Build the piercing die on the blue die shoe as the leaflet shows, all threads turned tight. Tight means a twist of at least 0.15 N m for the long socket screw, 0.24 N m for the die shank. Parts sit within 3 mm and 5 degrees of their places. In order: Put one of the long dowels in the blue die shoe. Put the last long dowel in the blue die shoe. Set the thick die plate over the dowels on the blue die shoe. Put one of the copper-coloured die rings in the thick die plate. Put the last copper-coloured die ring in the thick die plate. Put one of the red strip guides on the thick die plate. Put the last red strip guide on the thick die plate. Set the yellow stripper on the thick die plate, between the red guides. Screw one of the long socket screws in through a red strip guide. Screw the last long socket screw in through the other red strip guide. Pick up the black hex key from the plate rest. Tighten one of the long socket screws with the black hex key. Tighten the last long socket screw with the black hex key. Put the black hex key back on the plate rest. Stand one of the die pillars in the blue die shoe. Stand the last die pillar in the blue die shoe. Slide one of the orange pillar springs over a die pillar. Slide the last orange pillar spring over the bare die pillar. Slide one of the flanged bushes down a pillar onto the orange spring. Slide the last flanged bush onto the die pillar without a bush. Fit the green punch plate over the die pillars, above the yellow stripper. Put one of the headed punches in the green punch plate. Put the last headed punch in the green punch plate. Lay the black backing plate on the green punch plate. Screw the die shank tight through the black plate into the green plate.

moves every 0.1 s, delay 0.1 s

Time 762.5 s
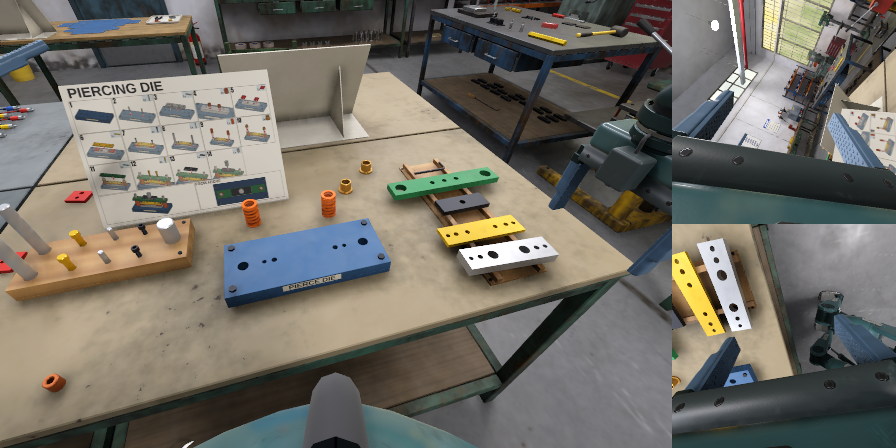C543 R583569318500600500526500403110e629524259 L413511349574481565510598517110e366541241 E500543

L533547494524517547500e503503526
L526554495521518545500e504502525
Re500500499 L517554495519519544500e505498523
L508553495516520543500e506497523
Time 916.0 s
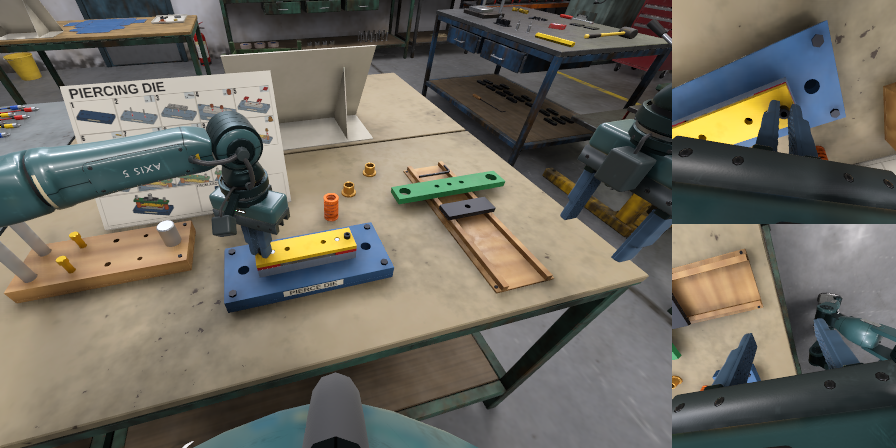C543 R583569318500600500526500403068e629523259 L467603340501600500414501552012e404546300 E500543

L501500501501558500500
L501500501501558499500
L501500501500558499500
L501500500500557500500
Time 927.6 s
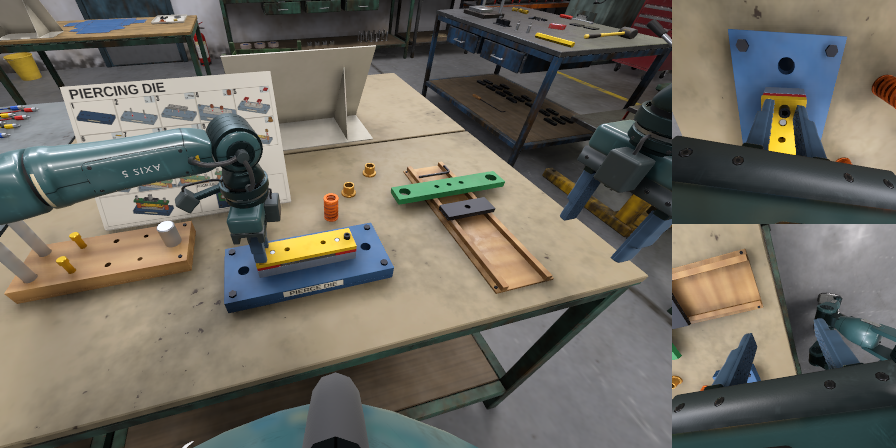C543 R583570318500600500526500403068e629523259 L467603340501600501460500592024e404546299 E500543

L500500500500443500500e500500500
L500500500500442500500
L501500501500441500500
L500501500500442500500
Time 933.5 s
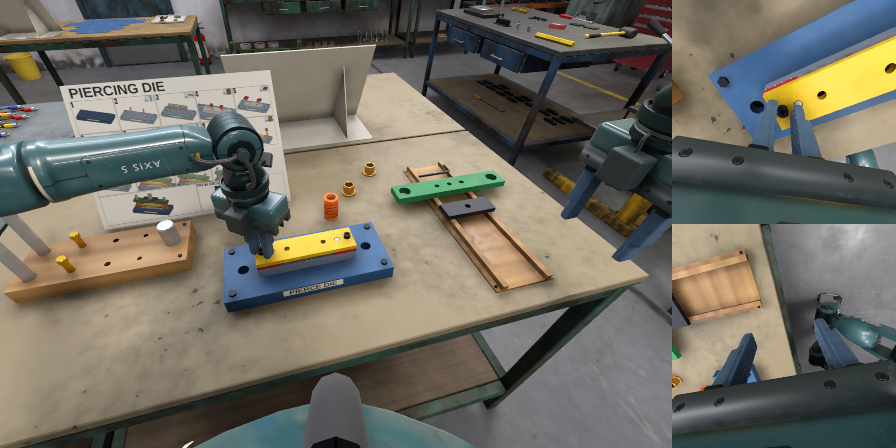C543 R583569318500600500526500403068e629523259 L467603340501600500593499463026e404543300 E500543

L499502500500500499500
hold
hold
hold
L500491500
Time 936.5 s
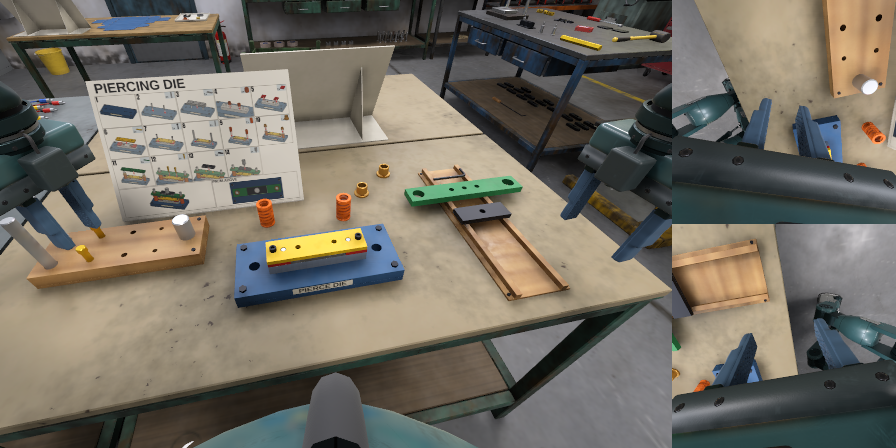C543 R583569318500600500526500403068e629523259 L418570318500600500526500597030e372533262 E500543

B500482570
B501481574
B501481574
B501482572
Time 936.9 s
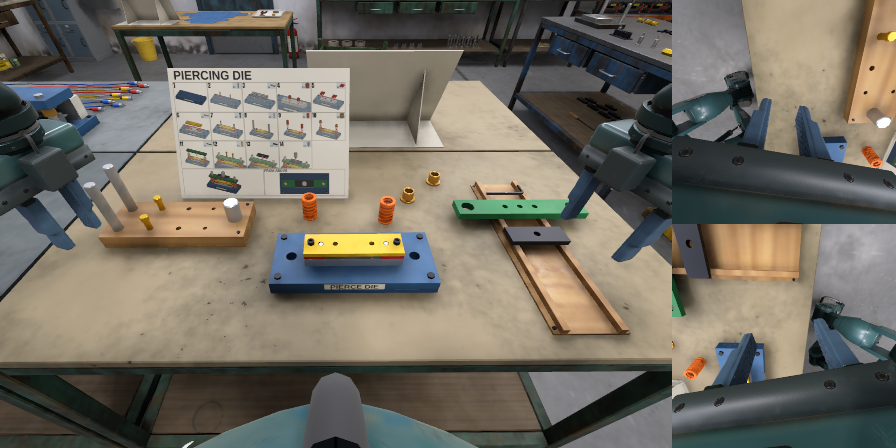C543 R583569318500600500526500403068e629523259 L418570318500600500526500597030e372533262 E500543

B501483566
B501486557
B500489544
B500493531
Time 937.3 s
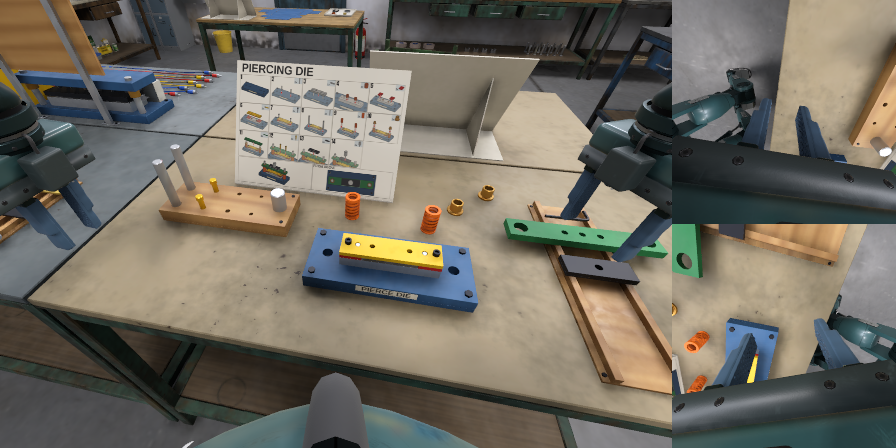C543 R583569318500600500526499403068e629523259 L418570318500600500526500597030e372533262 E500543

B500496515
hold
hold
hold
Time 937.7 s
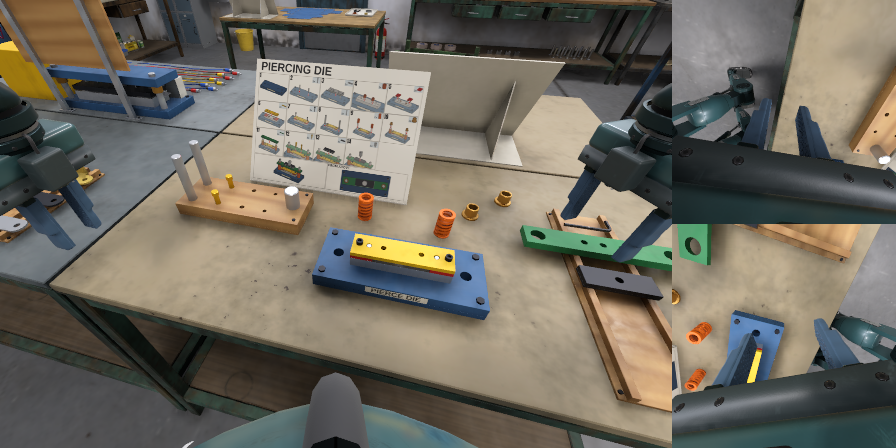C543 R583569318500600500526500403068e629523259 L418570318500600500526500597030e372533262 E500543

L500500500
hold
hold
R504502503501507500460
R508505507502516500460
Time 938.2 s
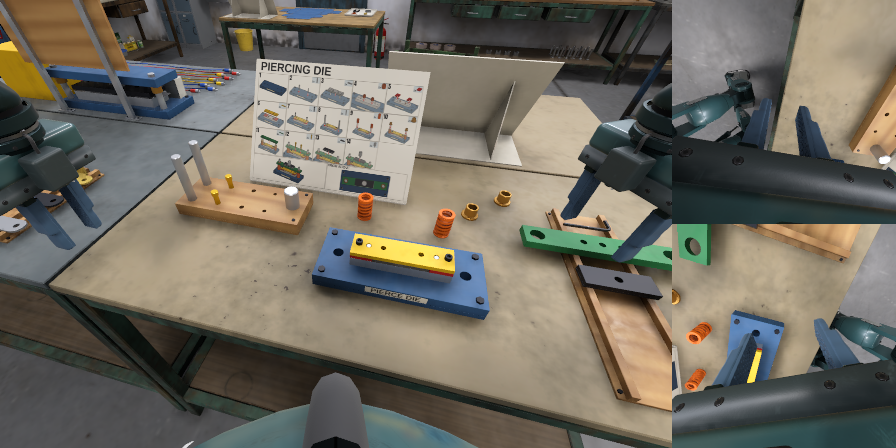C543 R583569318500600500523500403063e629523259 L418570318500600500526500597030e372533262 E500543

R513508513504527500460
R517511517506535499462
R520513520507542500500
R522513521507545502500
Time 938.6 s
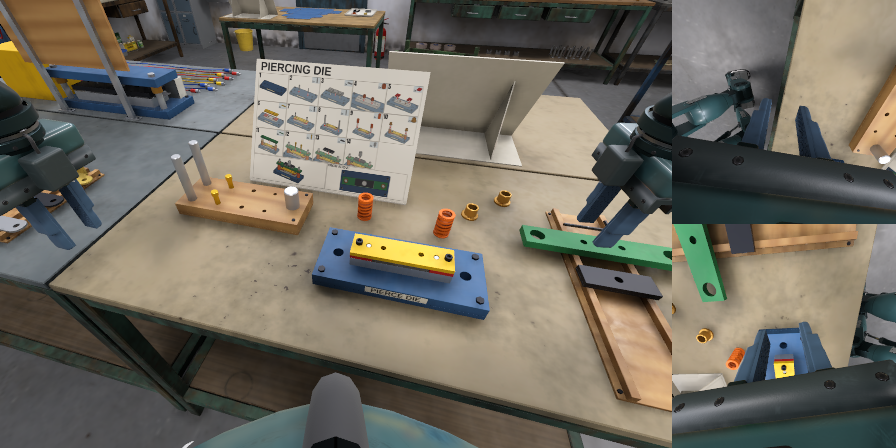C543 R590574325502600507475507403027e630526258 L418570318500600500526500597030e372533262 E500543

R522513521508545503500e502503496
R522513521509545503500e501502498
R522512521509545504500e501502498
R522513521509545506500
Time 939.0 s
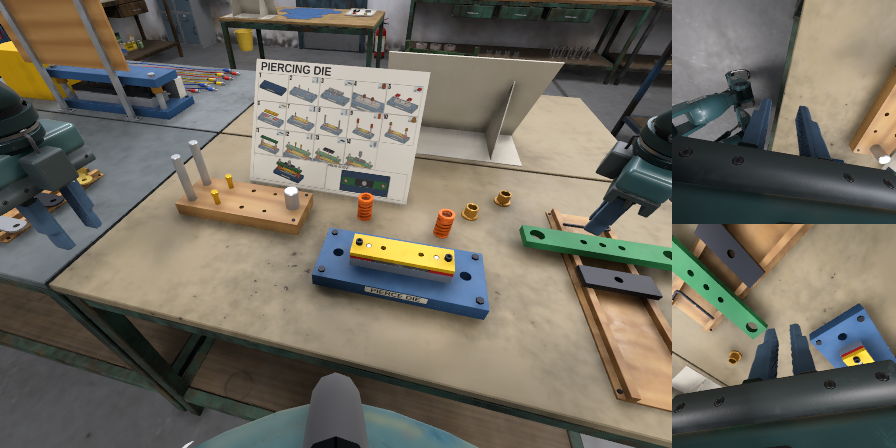C543 R599579334504599516421513441016e630527258 L418570318500600500526500597030e372533262 E500543

R522513522509545507500
R523513522509545508500
R522513521510545509500
R522513521510544510500
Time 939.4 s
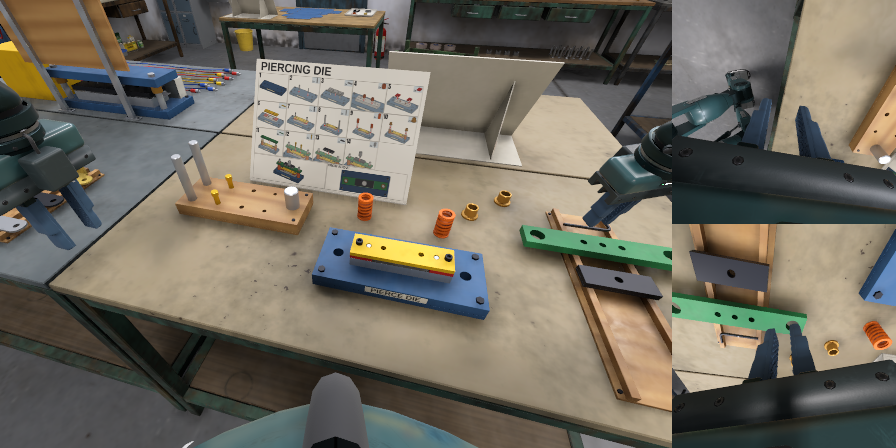C543 R609585343506596526400505503016e630529258 L418570318500600500526500597030e372533262 E500543

R522513521510544511500
R522513522510544512500e498501506
R522513522511544513500e498501506
R522512521511543514500e498502506
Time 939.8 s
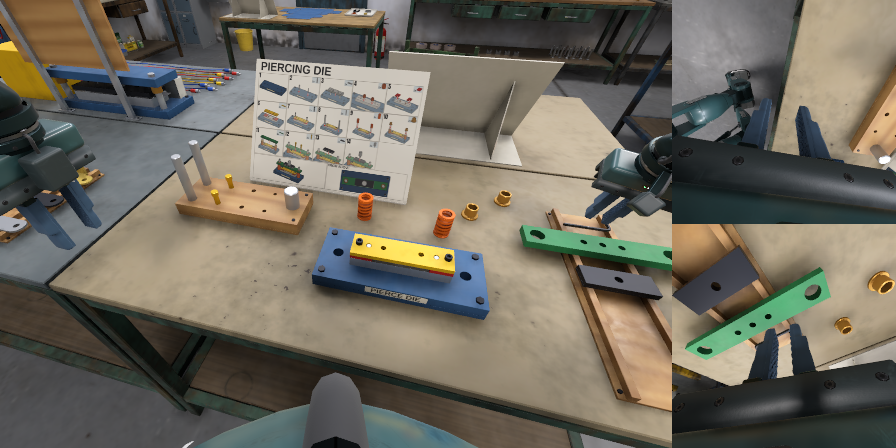C543 R618590352508593535422484561016e630530260 L418570318500600500526500597030e372533262 E500543

R522512521511542515500
R523513521511542516500
R522514521511542517500
R521516520511540517500
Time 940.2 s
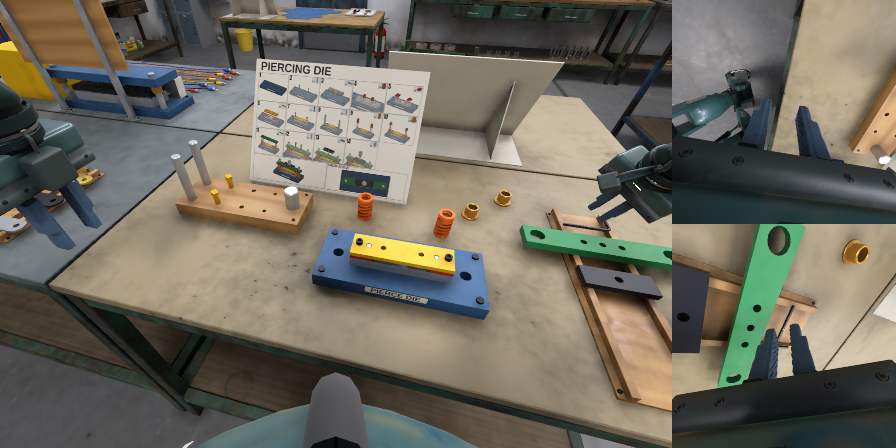C543 R628596361510590543477460589016e629533264 L418570318500600500526500597030e372533262 E500543

R518521518511535516500
R515526514509527513500
R509526508505516508500
R503521503502506503500
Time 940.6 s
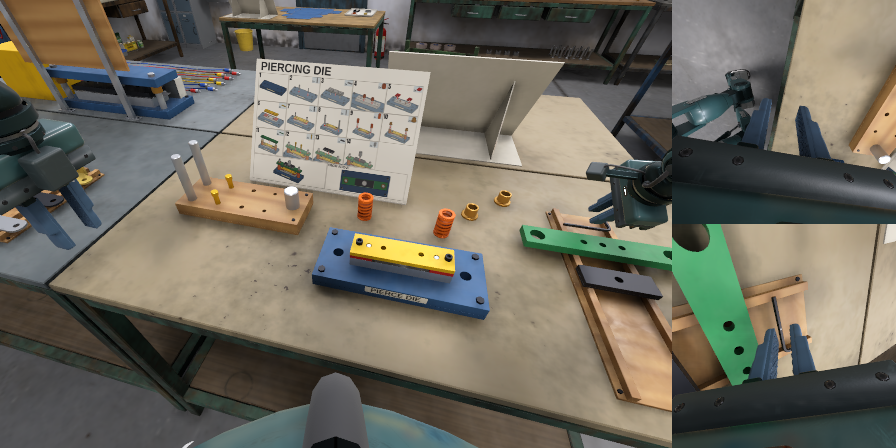C543 R634606367512586549521449584016e627537268 L418570318500600500526500597030e372533262 E500543

R500512500
hold
R500501500500500500500
R500500500
R500501501
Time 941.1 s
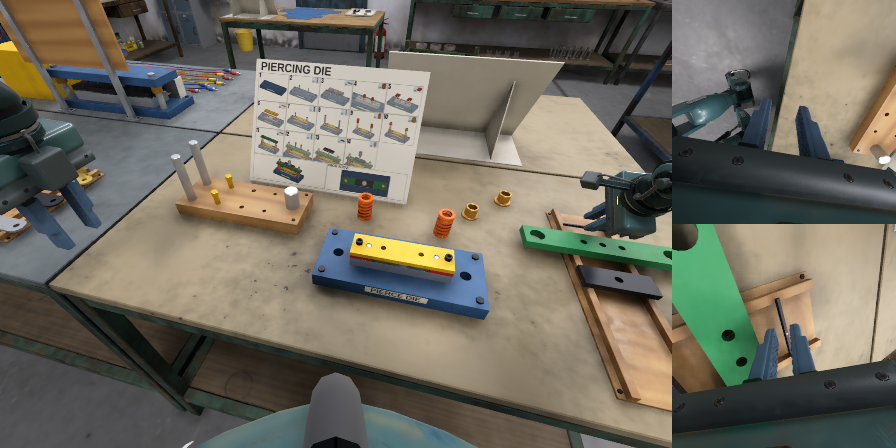C543 R634609368512586550522449583016e627538269 L418570318500600500526500597030e372533262 E500543

R501507504e496499507
R501514508
R501517510
R501515508
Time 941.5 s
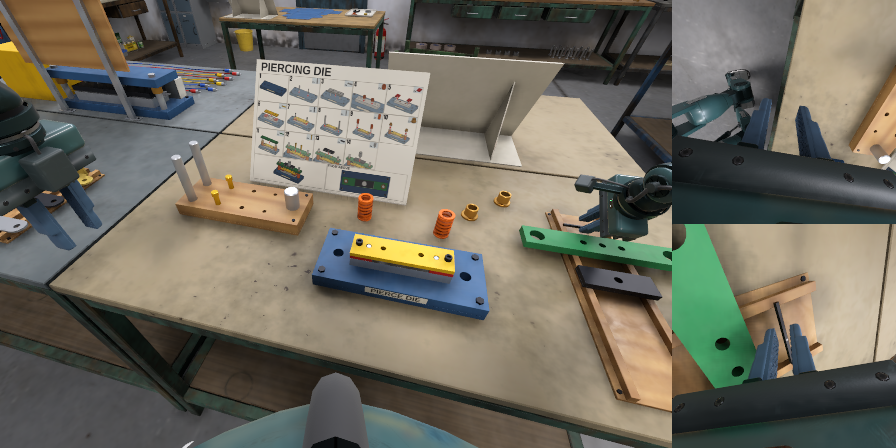C543 R634614370512586549522449583016e624539273 L418570318500600500526500597030e372533262 E500543

R501508505
hold
hold
hold
R500501500500500500485
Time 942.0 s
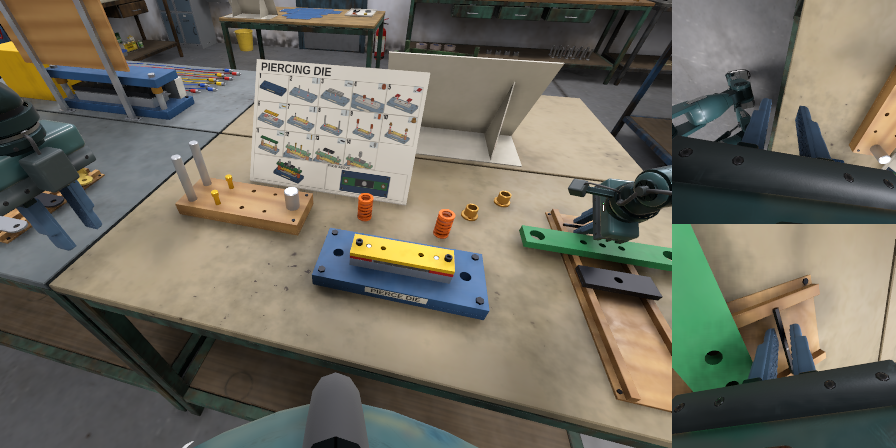C543 R635616372512586550522449583016e623540275 L418570318500600500526500597030e372533262 E500543

hold
hold
hold
hold
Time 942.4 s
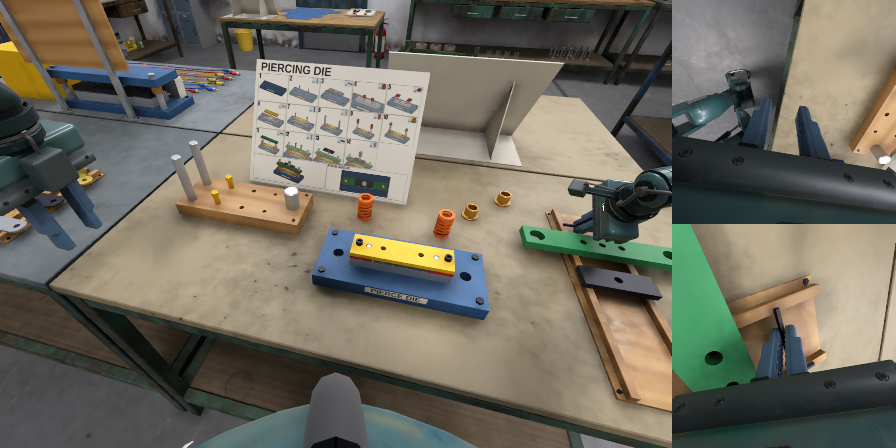C543 R635616372512586550522449583005e623540275 L418570318500600500526500597030e372533262 E500543

hold
R500489500
R498478500500498499500
R490472500498489497500
R479475498495479494500
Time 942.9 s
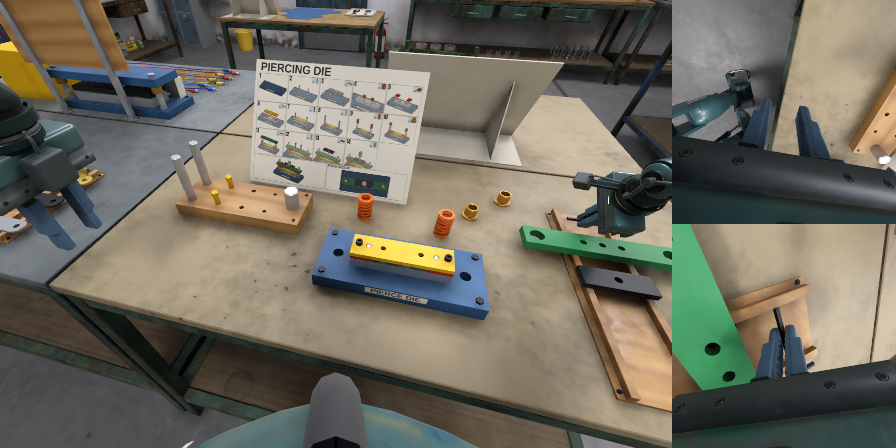C543 R633609371510586550516449585005e624538273 L418570318500600500526500597030e372533262 E500543

R469482498494469492500
R463488498495462491500
R460493497496458491500
R460494497497456491500
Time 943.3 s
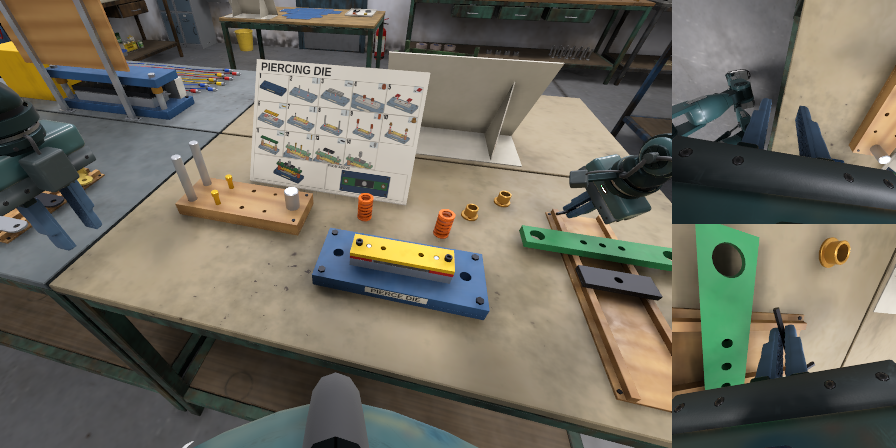C543 R619603370498589545465457583005e625536272 L418570318500600500526500597030e372533262 E500543

R460495497499456491500e497498504
R460495497501456492500e497498504
R460494497503457492500e497500505
R460494497505457493500e497501505
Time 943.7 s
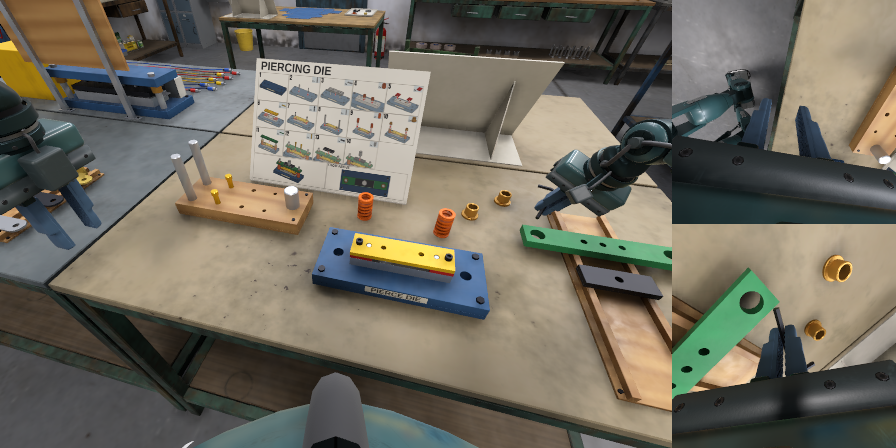C543 R600600369481590539414465537005e623536274 L418570318500600500526500597030e372533262 E500543

R460494497507457494500
R460494497508457495500
R461495497509458495500
R460494497511458496500
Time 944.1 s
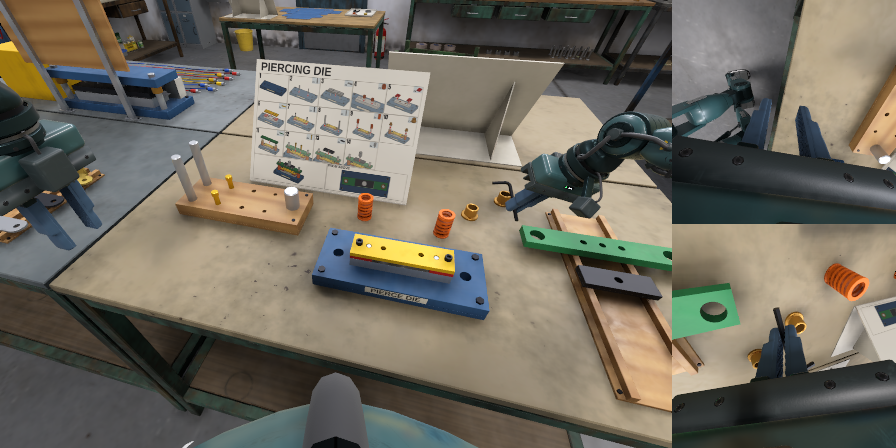C543 R585598368467588534406471484005e622537277 L418570318500600500526500597030e372533262 E500543

R460494497513458496500
R461493497515458497500
R460493497517458498500
R460494497519459499500e494505508
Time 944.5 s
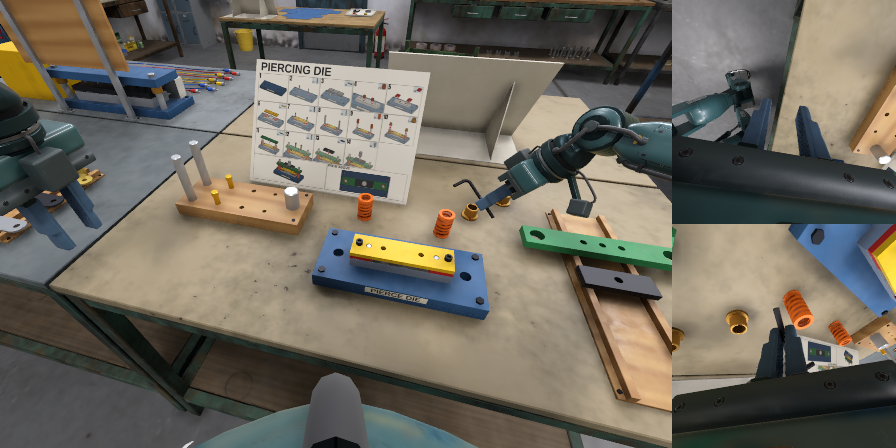C543 R568595366452583528432486428005e619540280 L418570318500600500526500597030e372533262 E500543

R460494497520461499500
R460494497521461499500
R461495496523462500500
R461495497525463502500
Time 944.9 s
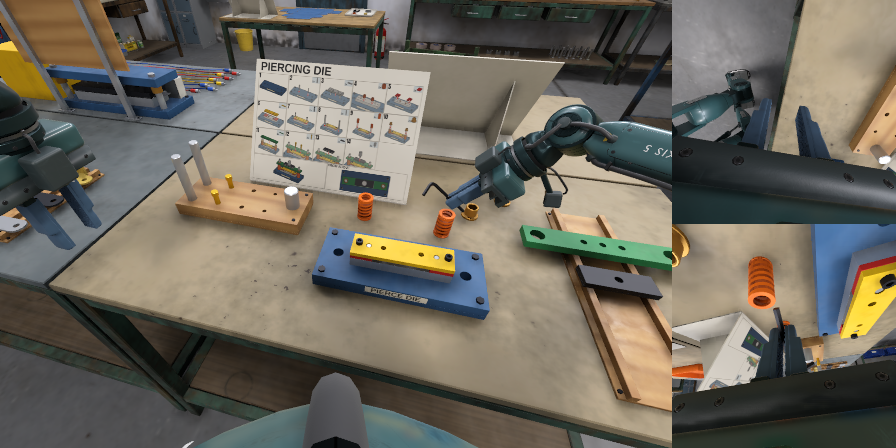C543 R552593365439576522481513403005e616543284 L418570318500600500526500597030e372533262 E500543

R460495497526464502500
R460495497527465502500
R460496497529466503500
R461496497530467504500
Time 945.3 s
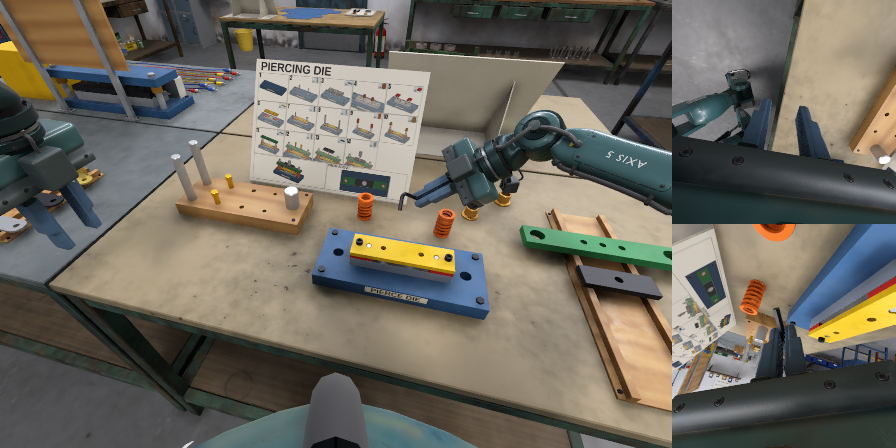C543 R535591364427567517528550418005e611550289 L418570318500600500526500597030e372533262 E500543

R461496497531469505500
R461496497532470505500
R464498497531473505500
R467500497529477505500e485515507
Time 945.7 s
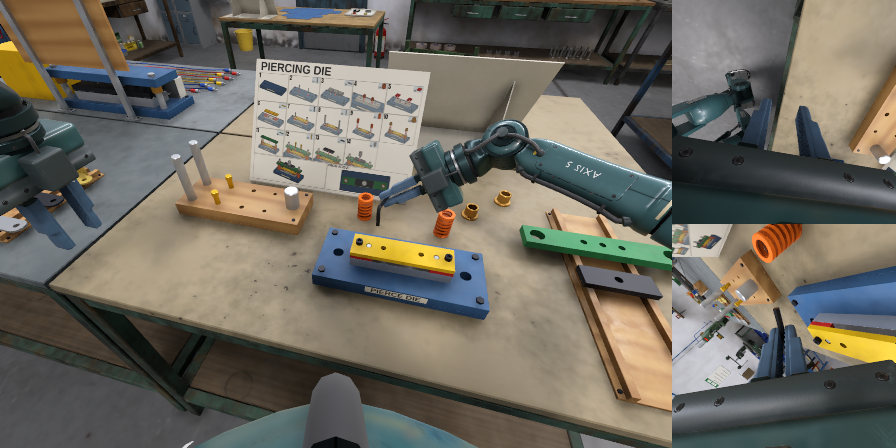C543 R519589362417555511549580466005e604558293 L418570318500600500526500597030e372533262 E500543

R475503498522483504500
R483503499515489503500
R493503499508495502500
hold
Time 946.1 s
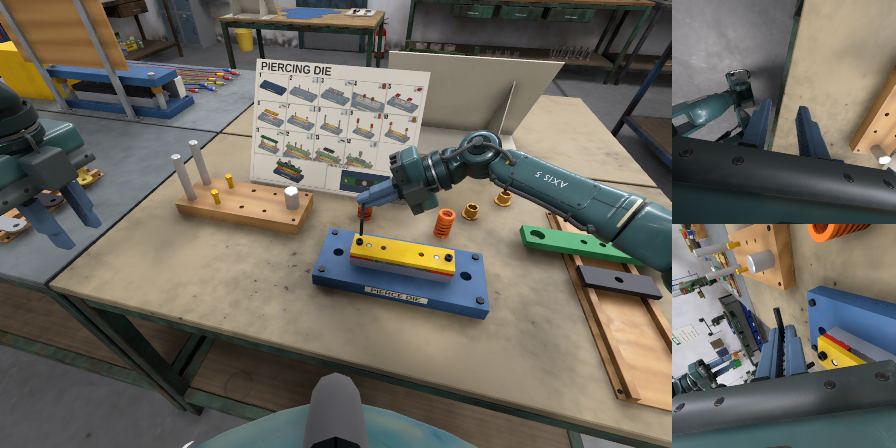C543 R511591362413549509549587495005e600562294 L418570318500600500526500597030e372533262 E500543

hold
hold
R500503500
R499506500500499500500
R499507500
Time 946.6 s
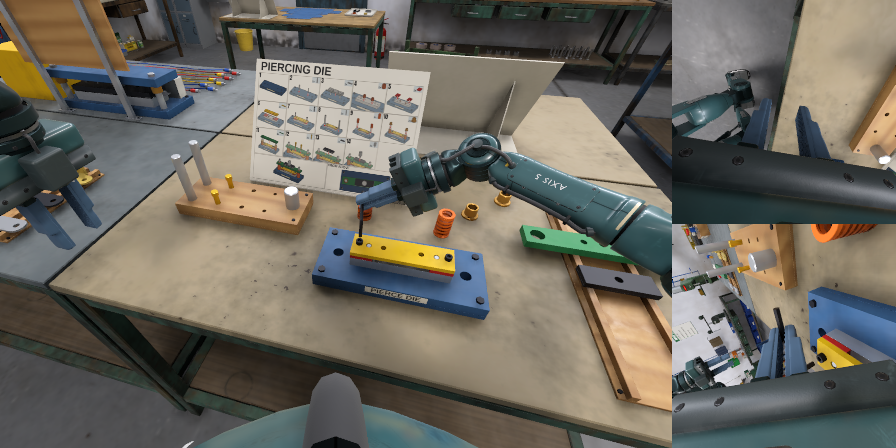C543 R511591362413549509549587495005e600563294 L418570318500600500526500597030e372533262 E500543

R500506500
R500505500
R500505500
hold
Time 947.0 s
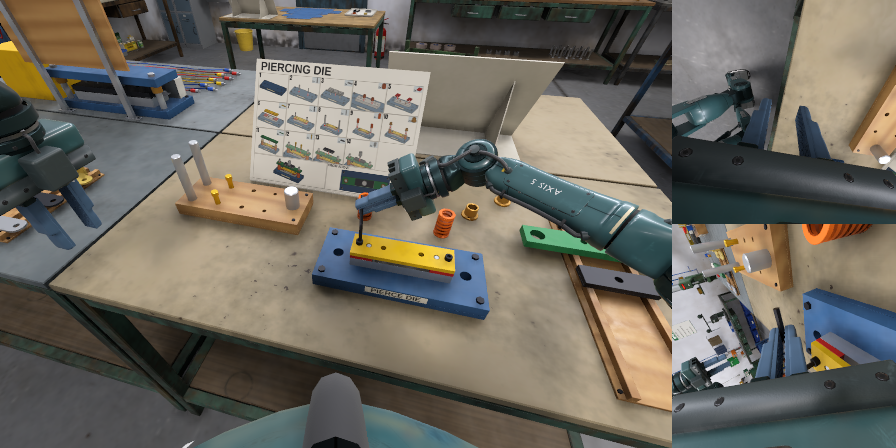C543 R511594362413549508549587496005e599564294 L418570318500600500526500597030e372533262 E500543

hold
R500500500
hold
R501500500500501500500
R504500499500508500500
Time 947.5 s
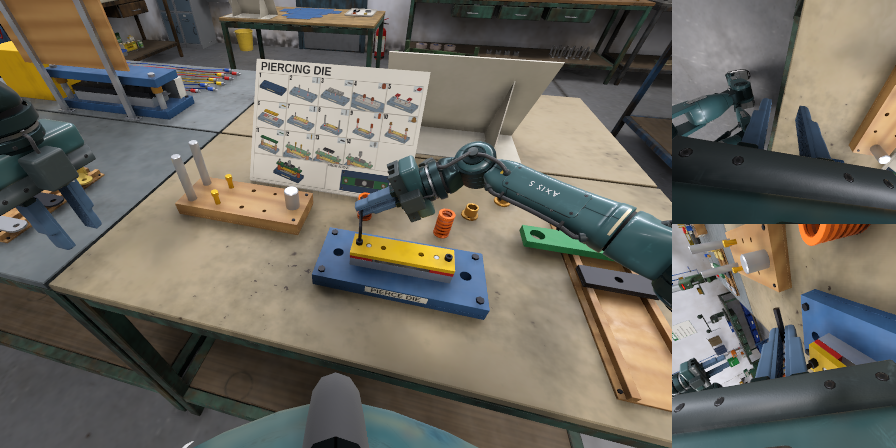C543 R511594362413549508549587496005e599564294 L418570318500600500526500597030e372533262 E500543

R508500499500515500500
R510500499500518500500
R509500498500518500500
R510500497499519500500
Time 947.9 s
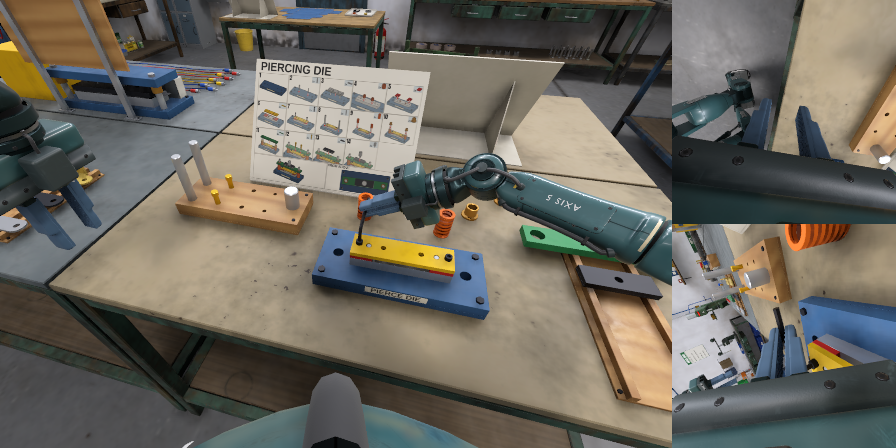C543 R514594361419549532546587484005e608562288 L418570318500600500526500597030e372533262 E500543

R511500497498518500500
R510501496498517501500e514475494
R510501495498516501500e511475496
R509501494497514501500e508483496
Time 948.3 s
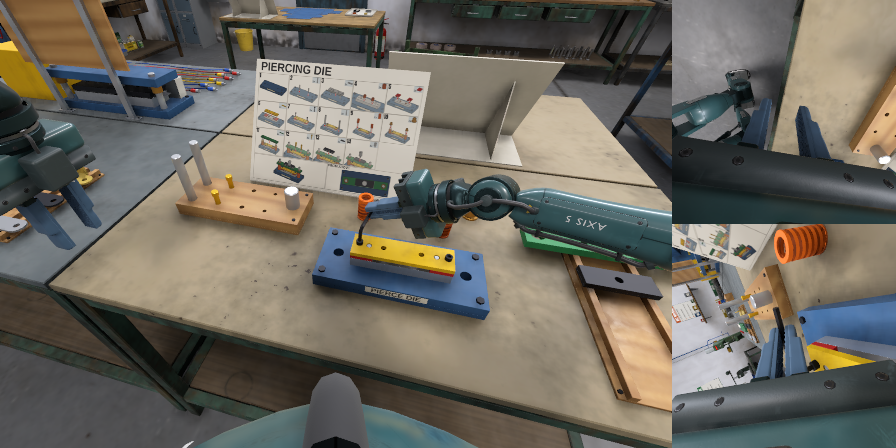C543 R517594360428548550541588475005e613553286 L418570318500600500526500597030e372533262 E500543

R508501494497512501500
R507501493497511501500
R507500494497511501500
R506500495497507501500
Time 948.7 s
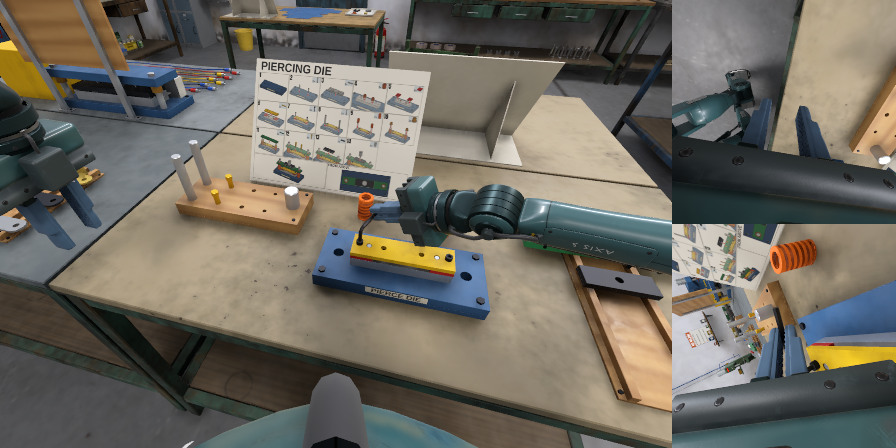C543 R519595359435548559537588470005e615557283 L418570318500600500526500597030e372533262 E500543

hold
hold
hold
R501500497497497501500
R499500498497493501500e500480506
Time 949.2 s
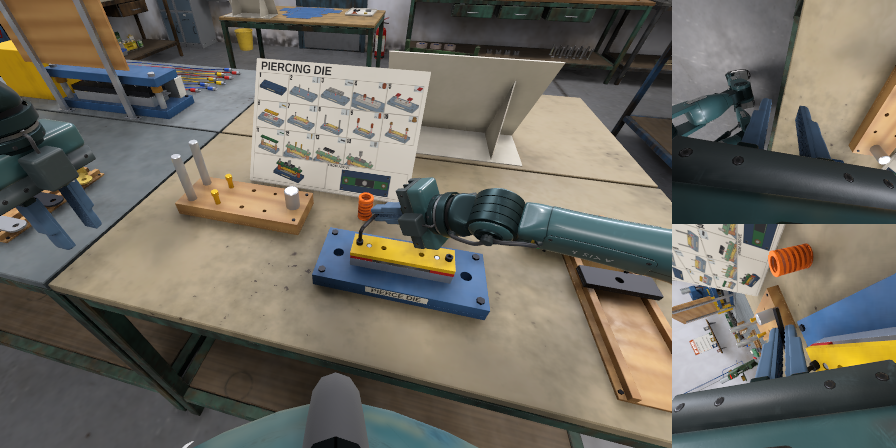C543 R519595359435548559537588469005e615556283 L418570318500600500526500597030e372533262 E500543

R498501498498492501500
R498500499499492500500
R497500500499493500500e496480508
R497500500499494500500
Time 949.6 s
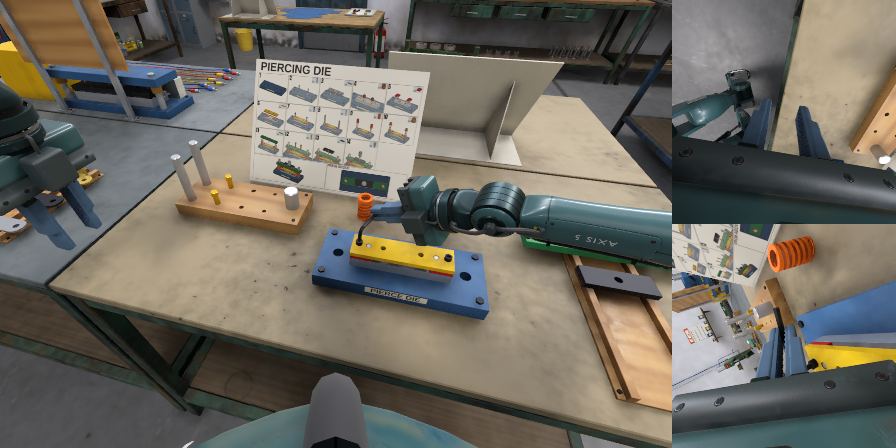C543 R518595360429548552539588472005e614548286 L418570318500600500526500597030e372533262 E500543

Re497493504
R499499499
hold
R499499499500499500500
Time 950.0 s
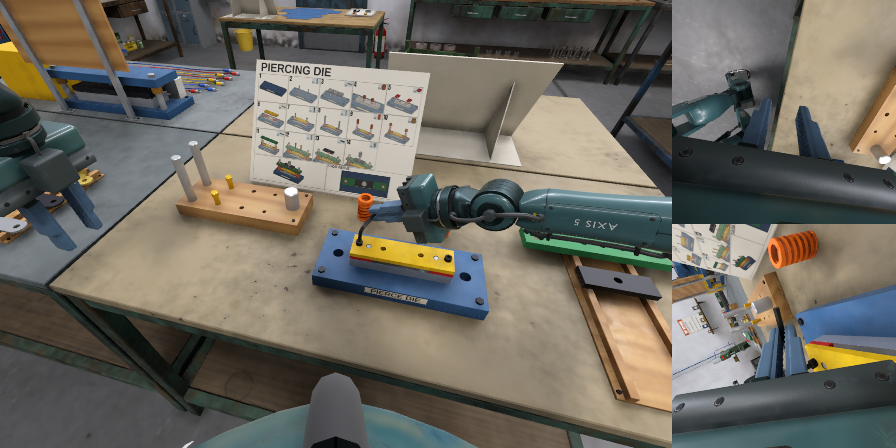C543 R518595360427548549540588473005e613547287 L418570318500600500526500597030e372533262 E500543

hold
hold
hold
hold
R500497500
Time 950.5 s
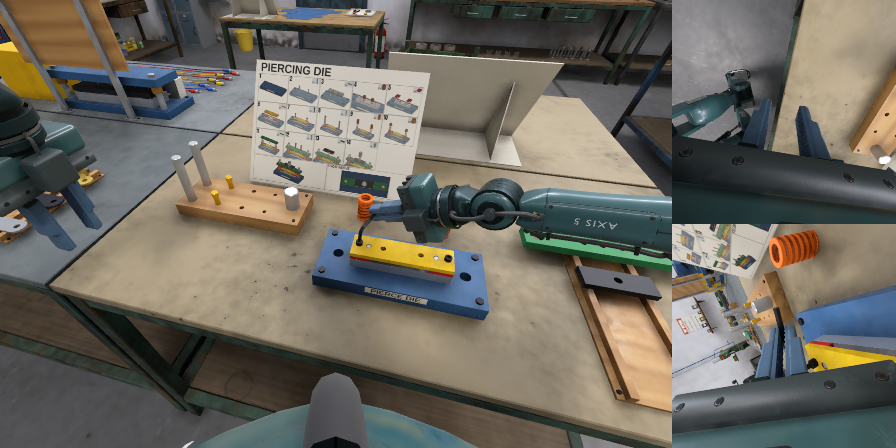C543 R518595360427548549540588473005e613547287 L418570318500600500526500597030e372533262 E500543

R500493500
hold
hold
hold
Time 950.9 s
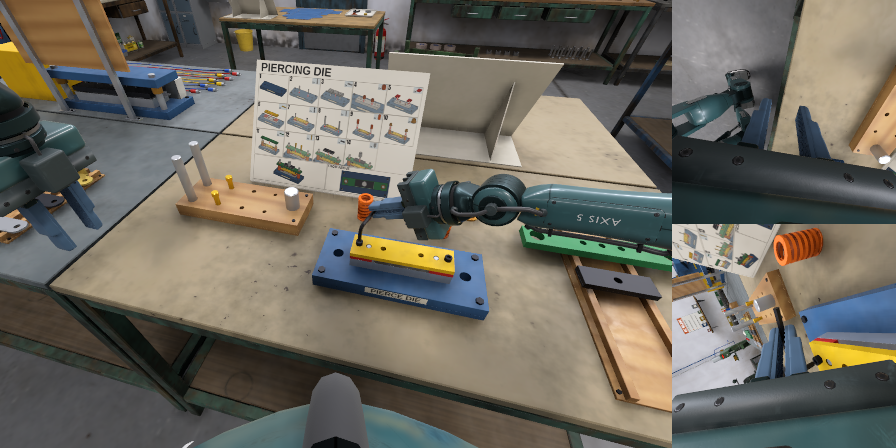C543 R518593360427548548540588473005e613546287 L418570318500600500526500597030e372533262 E500543

R502490500
R506482499500498499500
R517482497499494498500e511507487
R528488493499489497500e515518480
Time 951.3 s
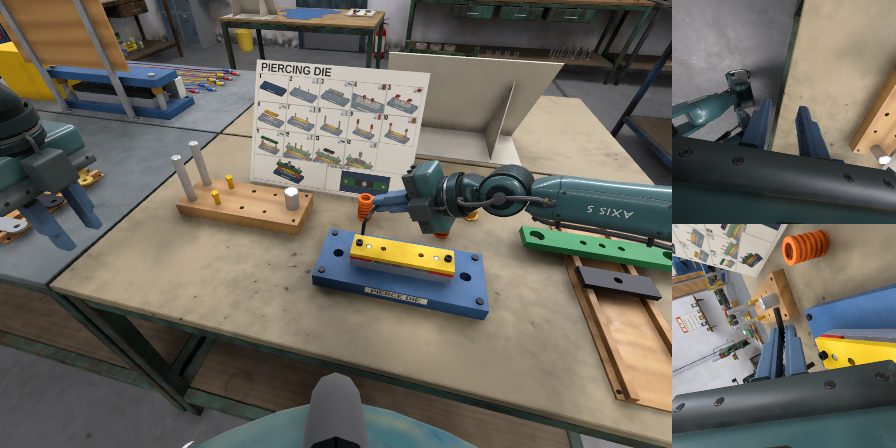C543 R521588360426550546543587474005e616546284 L418570318500600500526500597030e372533262 E500543

R540495490499484498500e516519477
R547500488500481499500
R549504487500480500500
R546507488500481500500
